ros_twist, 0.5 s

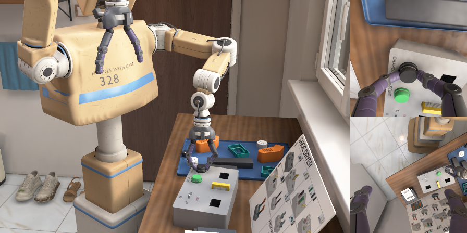R 342 -225 1364, 0 0 -100, 0 100 0, 126, tips 0 -74 146, 0 74 147. L 389 84 932, 12 -17 -98, 78 63 -2, 25, tips 0 20 146, 0 -21 146. Base. Camera 1117 -924 1626, -60 71 -38, 77 64 -1

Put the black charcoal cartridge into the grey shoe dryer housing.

right_twist: {linear: {x: 0.000, y: 0.000, z: 0.000}, angular: {x: 0.00, y: 0.00, z: 0.00}}
right_gripper: {position: 0.126}
right_thumb: {thumb_x: 0.000, thumb_y: 0.000, thumb_z: 0.000}
right_index: {index_x: 0.000, index_y: 0.000, index_z: 0.000}
left_twist: {linear: {x: 0.000, y: 0.000, z: 0.000}, angular: {x: 0.00, y: 0.00, z: 0.00}}
left_gripper: {position: 0.046}
left_thumb: {thumb_x: 0.000, thumb_y: 0.041, thumb_z: 0.008}
left_index: {index_x: 0.000, index_y: -0.051, index_z: 0.013}
cmd_vel: {linear: {x: 0.000, y: 0.000}, angular: {z: 0.000}}
